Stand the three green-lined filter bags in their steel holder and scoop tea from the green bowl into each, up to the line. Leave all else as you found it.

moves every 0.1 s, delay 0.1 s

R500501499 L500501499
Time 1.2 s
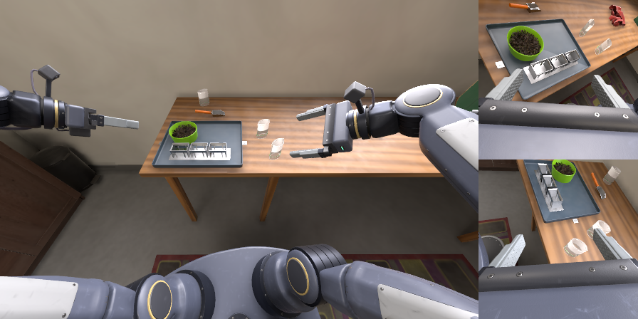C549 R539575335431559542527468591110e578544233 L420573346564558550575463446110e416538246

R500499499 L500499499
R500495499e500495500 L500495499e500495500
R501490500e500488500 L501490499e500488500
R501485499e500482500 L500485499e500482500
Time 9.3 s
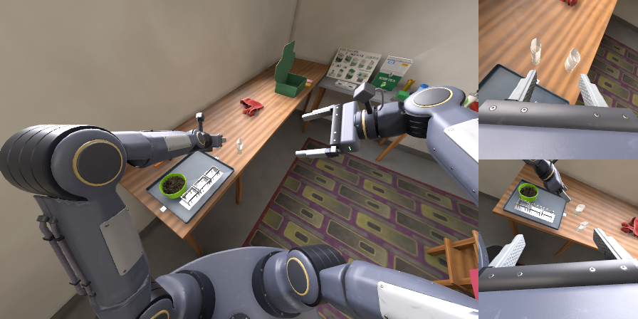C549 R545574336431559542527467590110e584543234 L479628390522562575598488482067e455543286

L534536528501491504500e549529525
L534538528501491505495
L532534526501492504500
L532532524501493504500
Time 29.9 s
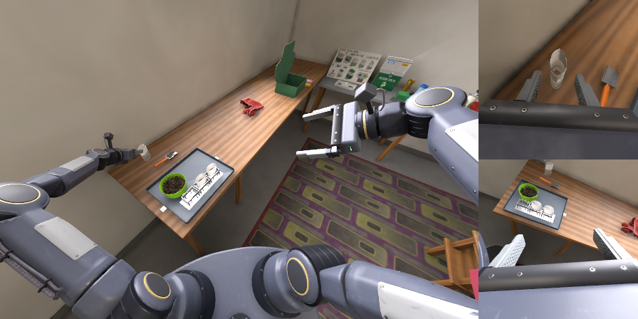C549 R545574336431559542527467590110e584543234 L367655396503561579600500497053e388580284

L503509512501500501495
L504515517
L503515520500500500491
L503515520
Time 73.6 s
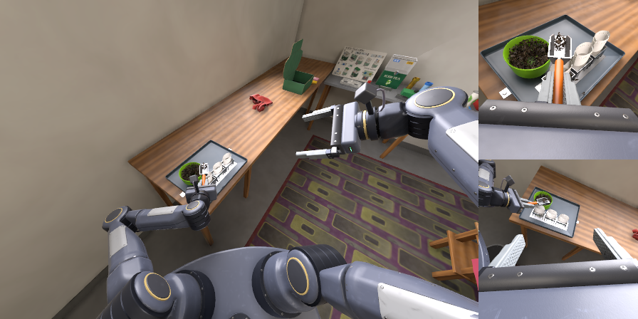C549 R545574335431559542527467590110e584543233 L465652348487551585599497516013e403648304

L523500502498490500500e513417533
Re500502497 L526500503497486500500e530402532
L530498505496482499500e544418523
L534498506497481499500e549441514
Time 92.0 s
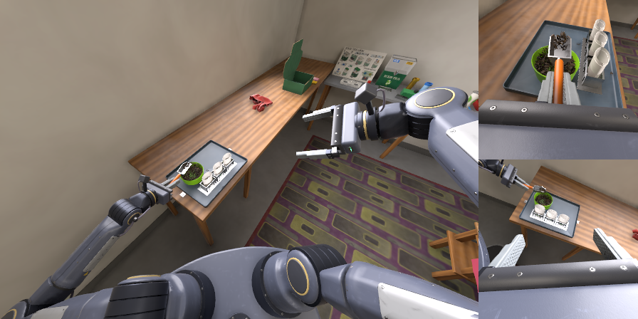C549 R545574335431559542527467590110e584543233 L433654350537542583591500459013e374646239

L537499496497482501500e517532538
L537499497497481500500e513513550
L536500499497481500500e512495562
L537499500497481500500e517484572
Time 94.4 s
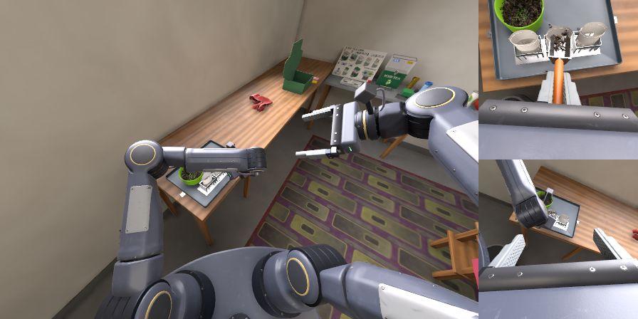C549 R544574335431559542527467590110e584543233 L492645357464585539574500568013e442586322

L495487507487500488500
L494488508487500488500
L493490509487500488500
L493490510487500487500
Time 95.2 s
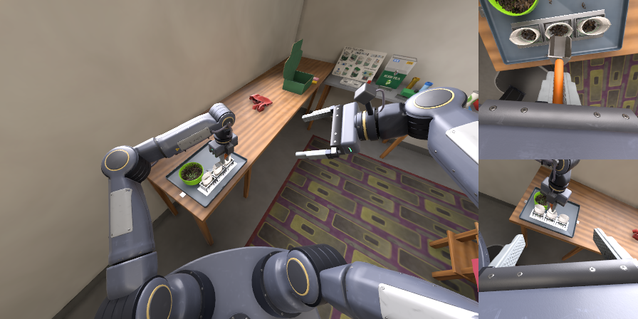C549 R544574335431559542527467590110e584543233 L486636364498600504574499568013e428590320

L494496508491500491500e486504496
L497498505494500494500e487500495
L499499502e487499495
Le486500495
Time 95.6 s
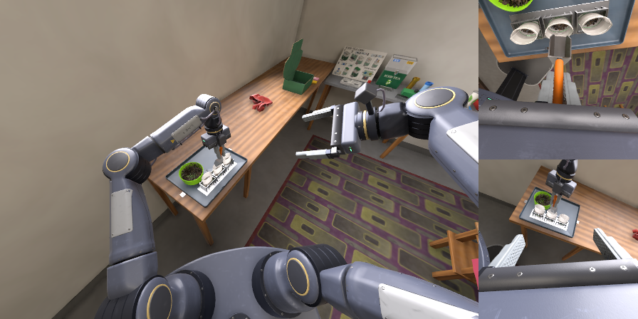C549 R544574335431559542527467591110e584543233 L482633368514598487573499568013e427592321

L503501499502500502500
L504502498504500504500
L504502497506500506500
L504502497506500507500
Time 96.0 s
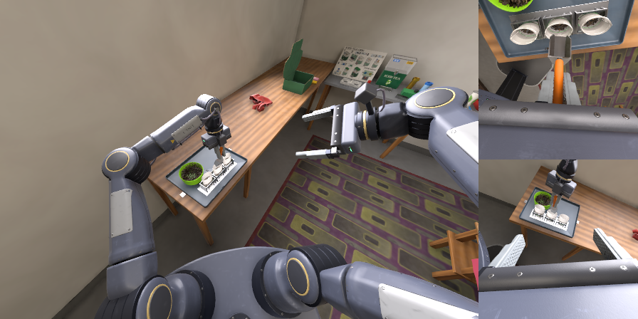C549 R544574335431559542527467590110e584543233 L483633368512599489574499568013e427591320

L504501497505500506500
L503501498504500504500
hold
hold
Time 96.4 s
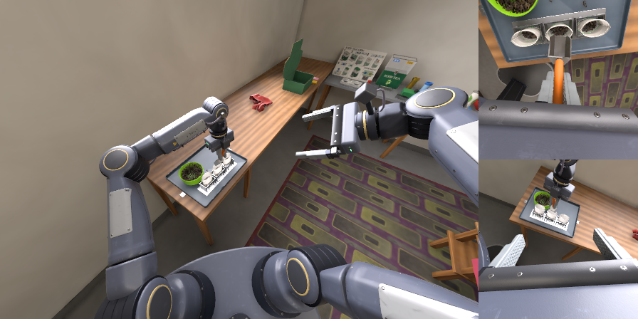C549 R544574335431559542527467591110e584543233 L484634367503600497574500568013e427588320

L495500498500504500500
L489500494501509500500
L482500491501514500500
L478500489501517501500
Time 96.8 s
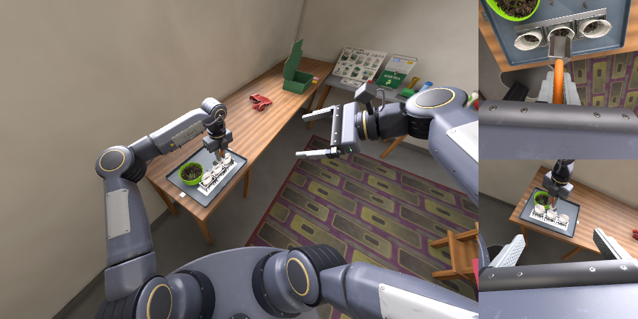C549 R544574335431559542527467591110e584543233 L481634365503600498578499563013e425588319

L476500489501518501500
L475500489502519500500
L474500489502519500500
L474499489501518501500e464504478
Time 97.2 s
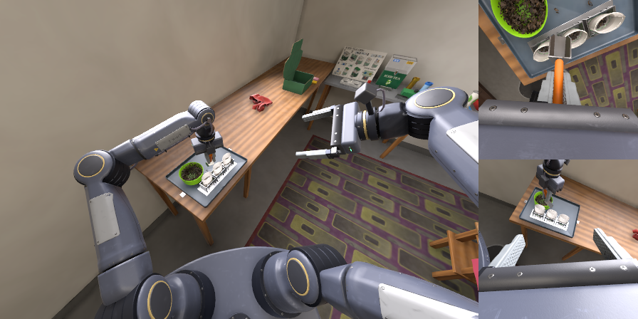C549 R544574335431559542527467591110e584543233 L471634361502600499592498540013e414588314

L474500490501518501500e466507479
L474500491501519501500
L473500491502519501500e467498472
L474500492502519500500e469492469
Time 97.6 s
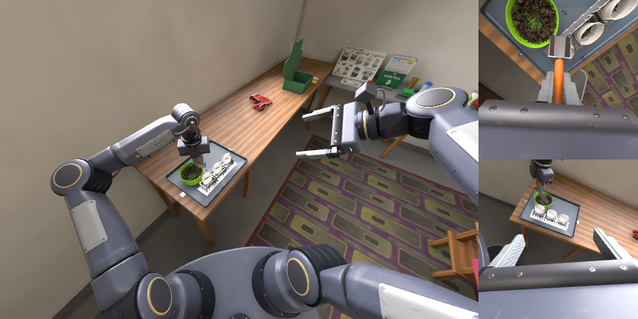C549 R545574335431559542527467591110e584543233 L459633357501600501599499513013e404589307

L473501493501519500500e471495470
L472503494500519501500e473502473
L473506496498518501500e476509478
L473510497496518502500e480509482
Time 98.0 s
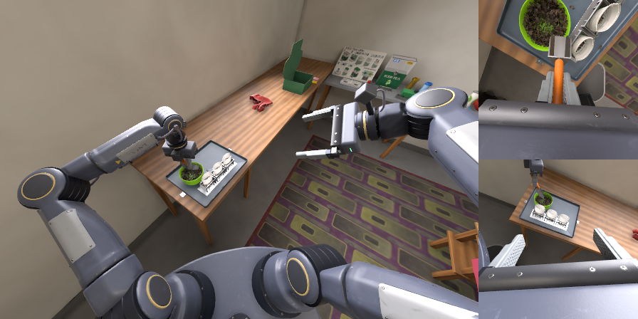C549 R545574335431559542527467590110e584543233 L447634354501600503599499485013e396586299

L473515499494517503500e485504485
L476519502493516503500e490503490
L484521504493512503500
L492523506494508503500
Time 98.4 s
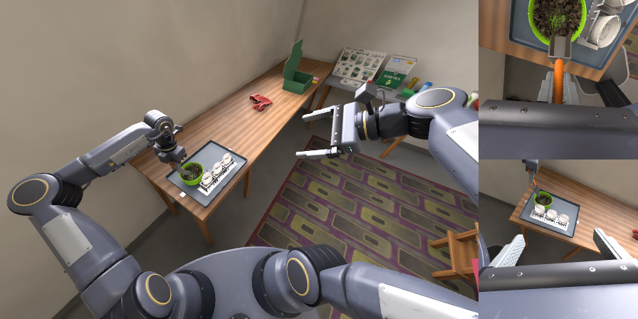C549 R545574335431559542527467590110e584543233 L435639353498600495592500461013e393588296

L500523509495504503500
L505522510497501502500
L505520508502500499500
L503519504507500496500
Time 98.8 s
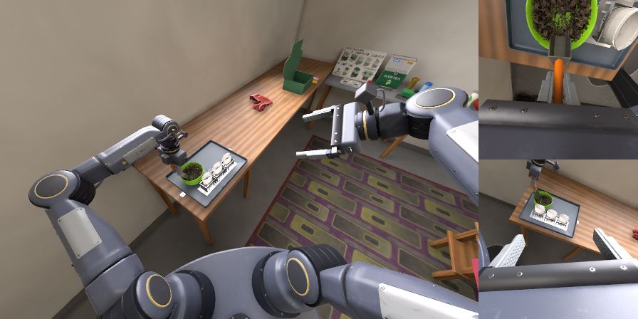C549 R545574335431559542527467590110e584543233 L433649357494599487589500454013e396593302

R502501499 L501516500512499494500
L501513498515499492500
L501512498517500491500e466516461
L501512498517501491500e467521459
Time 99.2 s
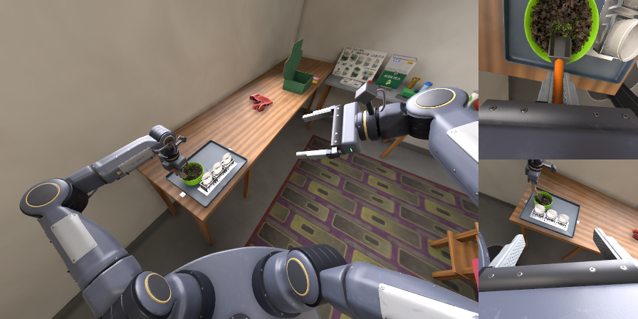C549 R545574335431559542527467591110e584543233 L433655358500600499589500454013e389596295

L501512499517500491500
L501512499517500491500
L502513500517500492500
L503513502516500492500
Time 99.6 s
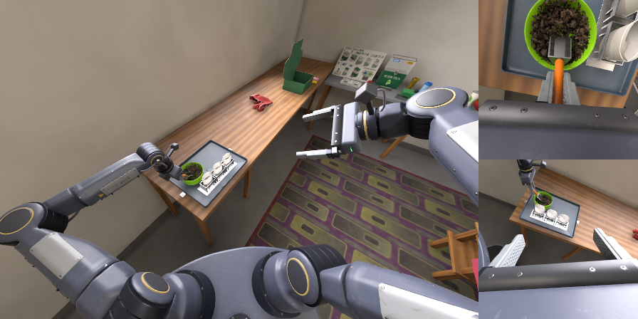C549 R545574335431559542527467591110e584543233 L433661357515595528589500454013e379604282

L505511505513500493500
L506508508511500494500
L505506508511500495500
L504506505513500494500e490531469
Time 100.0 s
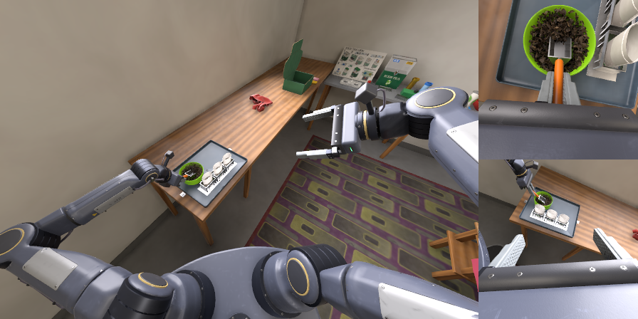C549 R545574335431559542527467591110e584543233 L434665359523586544589500454013e374612274

L502503499515500493500
L500504496516500492500
L499502493515500492500
L499500492515500492500
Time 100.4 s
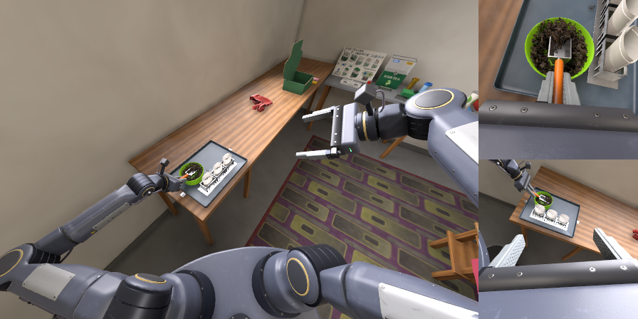C549 R545574335431559542527467590110e584543233 L434667360532571563589501454013e371624263

L499497490516500492500e501534449
L499494489515500492500e504529451
L498484488511501494500e502509459
L499475487507501496500
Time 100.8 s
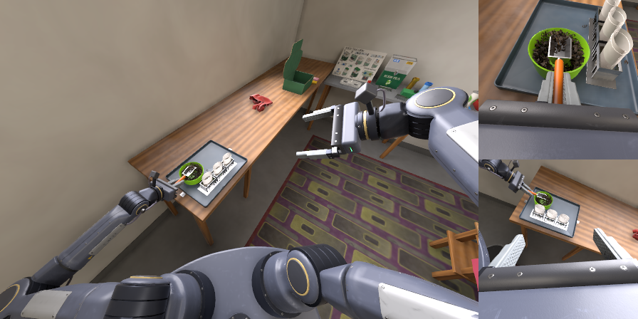C549 R545574335431559542527467591110e584543233 L433665356539550577589501454013e372638246

L500475489505500498500
L501480491503500499500
L503489495
L504497498
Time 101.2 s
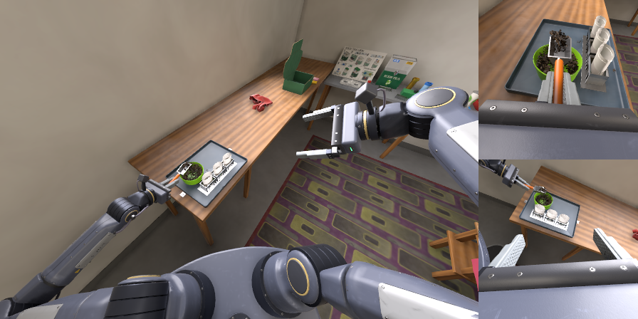C549 R545574335431559542527467590110e584543233 L430655352541542581589501454013e371635238

hold
hold
hold
hold
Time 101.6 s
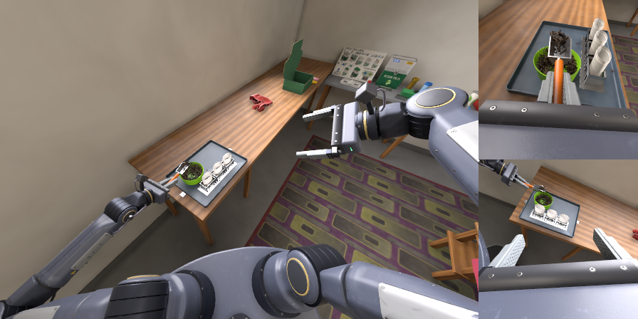C549 R545574335431559542527467590110e584543233 L430653351542542581589501454013e371633237

L511502496499496500500
L518501492498491500500
L526500488498487500500
L531500487497483500500
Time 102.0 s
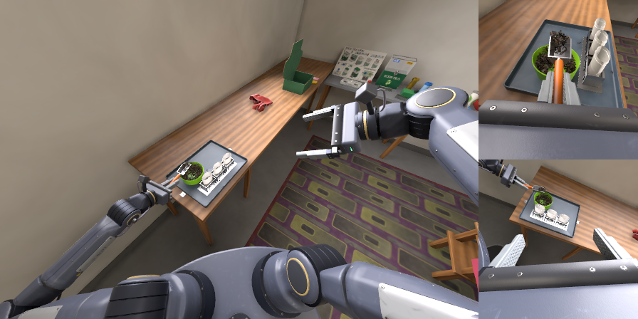C549 R545574335431559542527467590110e584543233 L433654350536543583591500460013e372639238

L533500487497480500500e521547530
L533499489496480500500
L533500490496480500500e517512560
L533500491496480500500e518492573
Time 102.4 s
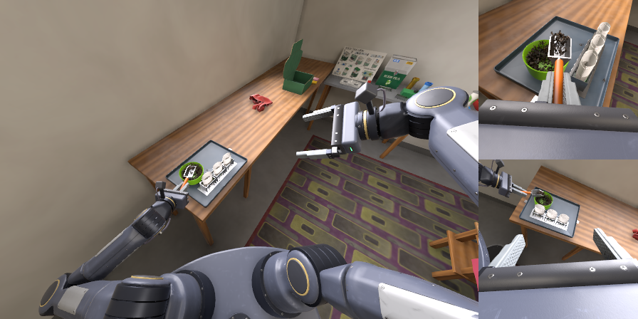C549 R545574335431559542527467590110e584543233 L445653344514546588599498486013e381658257

L532500493496480500500e526481579
L532500494496482500500e533468577
L528500495497485501500e522432567
L520500497497489501500e511404547
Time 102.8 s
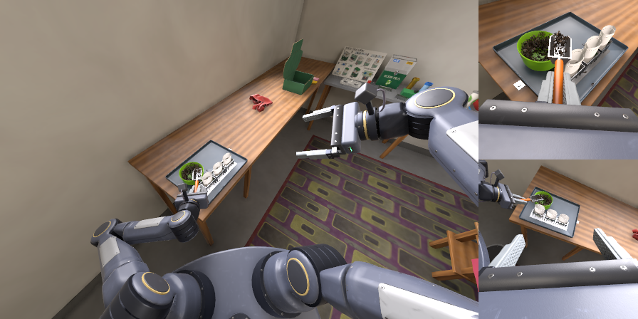C549 R545574335431559542527467590110e584543233 L459652340490550586599496514013e396651296

Re499500497 L514499498498490501500e513400531
L513500497498490500500e521418519
L519500498497487499500e534431516
L526499498497483499500e549437515
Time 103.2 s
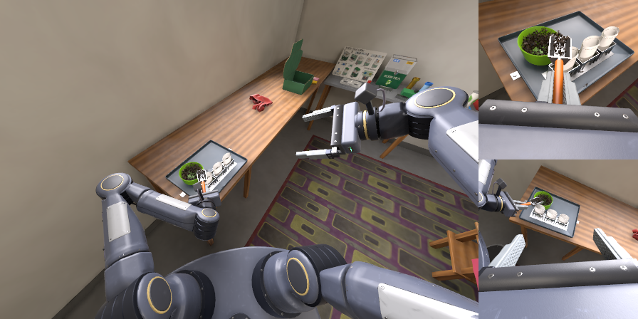C549 R545573335431559542527467590110e584543233 L465652339476552582596498529013e410613317

L529498499497480499500e552450510
L529498499496480499500e545464503
L527498500495482498500e531475499
L524498501493484496500e516483497
